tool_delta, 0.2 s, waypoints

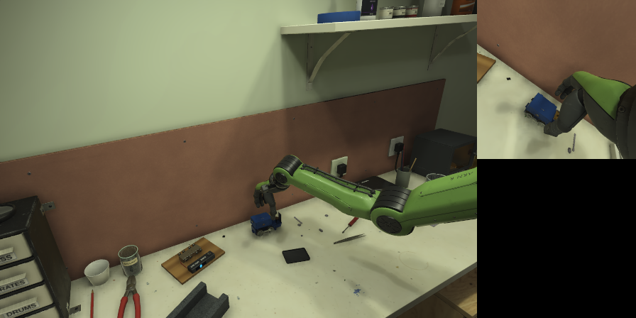R 61 560 831, 1 100 3, -46 -2 89, 69, tips 15 5 124, 21 89 125, 4 89 125, -12 89 122. Camera 652, -2 40 92, 100 6 0

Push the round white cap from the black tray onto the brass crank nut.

R501484473500499500501t500500500i500500500m500500500r500500500
